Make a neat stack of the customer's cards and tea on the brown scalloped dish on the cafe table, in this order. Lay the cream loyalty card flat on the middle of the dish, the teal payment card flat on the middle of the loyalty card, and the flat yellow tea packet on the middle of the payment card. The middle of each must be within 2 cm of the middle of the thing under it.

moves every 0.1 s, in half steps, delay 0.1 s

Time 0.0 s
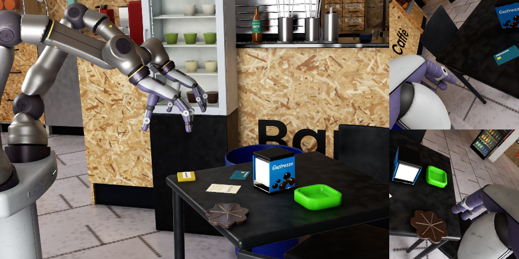C515 R473605666499600500599501490106t516488636i528615637m505616638r482616634 L485623799499600500401499510105t517512636i528385637m505384638r482384634

hold
Rt508504502i500504499m500501500
Rt541529501i502517492m500512499r500505499
Rt564562486i503527485m500527494r498516494
Rt556590463i504538471m500542482r497530486
Rt513597448i503527477m500540477r497530483
Rt486570459m500524483r497528478
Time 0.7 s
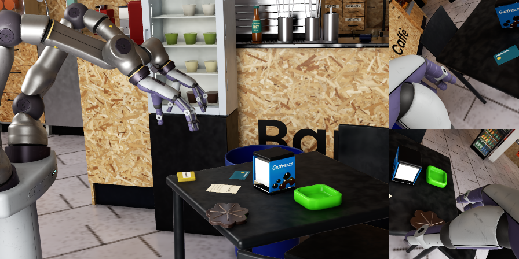C515 R473605666499600500599501490083t580542625i531642623m506642632r481631629 L485623799499600500401499511105t517512636i528385637m506384638r482384634

Rt479538476i500503496m500513488
Rt489513490i500503497m500506494r499509490
Rt491505498r500504496
R503504505500498500500
R510520517502490501500
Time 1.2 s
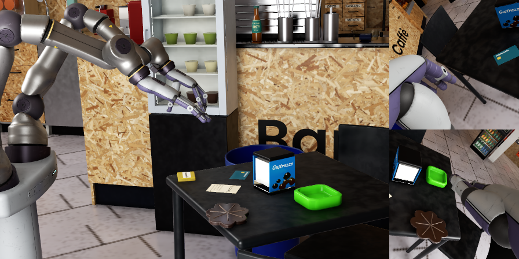C515 R473605666499600500599501490035t565613581i533658606m506670611r478660606 L485623799499600500401499511105t517512636i528385637m506384638r482384634

R524548542504478501500i500501499m500501499
R536578566507468498500m500499500
R542602587508460494500
R544618597509454490500i500501499
R542630601510454486500
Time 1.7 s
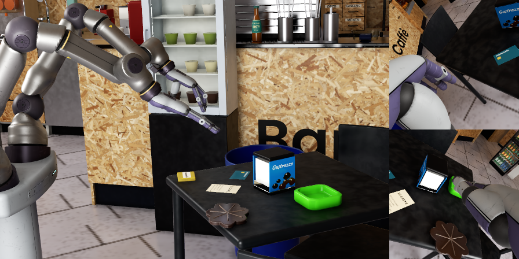C515 R480621679500600504599499513034t561614582i534659605m505670611r478661606 L485623799499600500401499511105t517512636i528385637m506384638r482384634

R538632596509460482500m500501500
R530628585508466479500
R525612567505474476500
R518594549502482480500
R510570532500490485500m500501499
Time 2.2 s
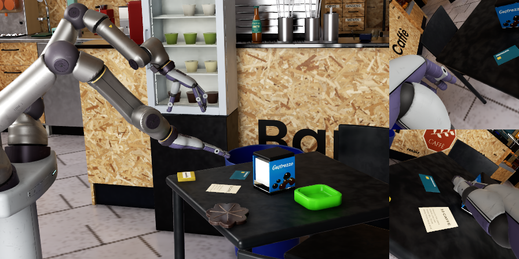C515 R490654703514598512587482546035t561614582i534660604m505670611r478661606 L485623799499600500401499511105t517512636i528385637m505384638r482384634

R503542518499496489500m500499500
R502516507
hold
hold
Rm500501500
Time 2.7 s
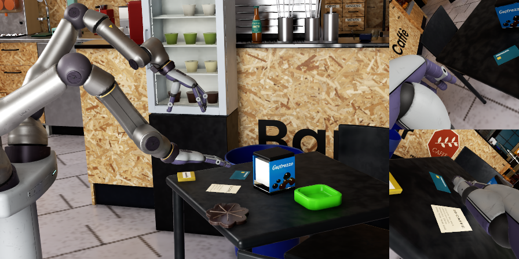C515 R492665708521597512583476550034t561614582i534660604m505669611r478661606 L485623799499600500401499511105t517512636i528385637m505384638r482384634

R500502500
R500518500
R501540498
R502558499m500501499
R504570499m500499500
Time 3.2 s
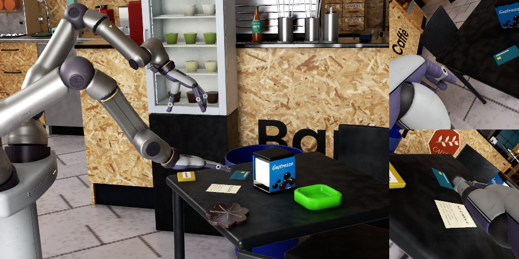C515 R492670708521597512583476550035t561614582i534660604m505670611r478661606 L485623799499600500401499511105t517512636i528385637m506384638r482384634

R502566499
R502554499m500499500
R500542500
R500536500m500501500
R500520500m500501499
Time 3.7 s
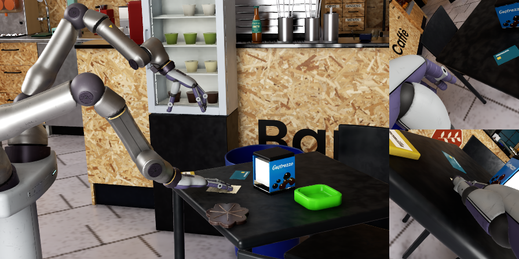C515 R493685708521597512583475550035t561614582i534660604m506671608r478661605 L485623799499600500401499511105t517512636i528385637m505384638r482384634

Rm500499502
Ri500499501m500497504r500498503
Rm500496506r500497504
R494508498498498506500m500495506
R481506495m500494508r500498502
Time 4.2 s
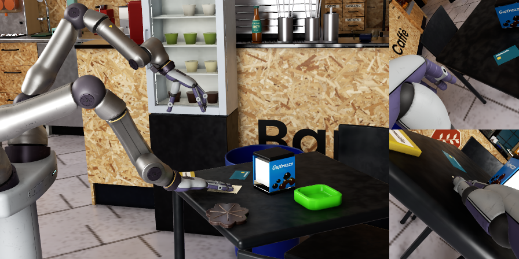C515 R493686708523596513583473550037t561614582i534661602m505673607r478662604 L485623799499600500401499511105t517512636i528385637m506384638r482384634

R462504487498500506500i500498502m500493508
R447504483m500494507r500497503
R439504479m500495506r500496504
R436506476i500497503m500493508r500496504
R436506476i500497503r500496505
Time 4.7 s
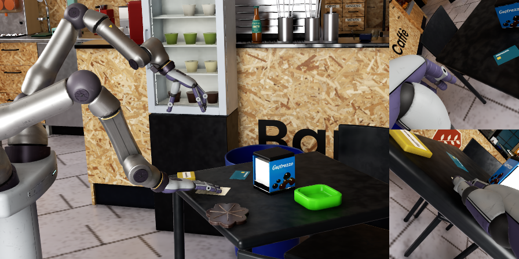C515 R482685704523596513582473550035t561614582i534660604m505672608r478660605 L485623799499600500401499511105t517512636i528385637m505384638r482384634

R437506478i500497503m500493508r500498503
R437508478i500496504
R449508484r500498503
R462506487m500493508r500498503
R475486493i500498502
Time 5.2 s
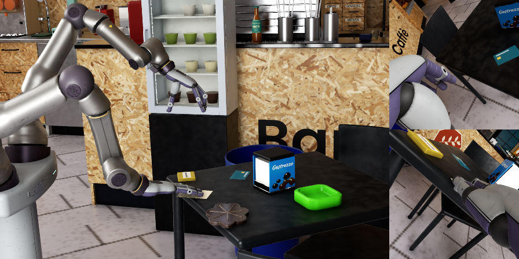C515 R468685699524596513582473550033t561614582i533657606m506670610r478660607 L485623799499600500401499511105t517512636i528385637m505384638r482384634

R485462500499502504500r500499502
R488448513503512497500i500499501r500501498
R483446522507524490500i500501500m500503497r500503496
R480454526506528485500m500505494
R481462524506526485500i500501499m500505494r500502497
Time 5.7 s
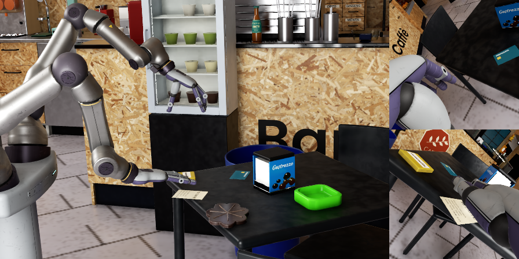C515 R464674701530595513586467539030t561614582i533656608m506666616r478660606 L485623799499600500401499511105t517512636i528385637m505384638r482384634

R484474519505520489500i500502498
R490482514502514492500
R496490507501506496500i500502498m500501499
hold
R500500500500500500500
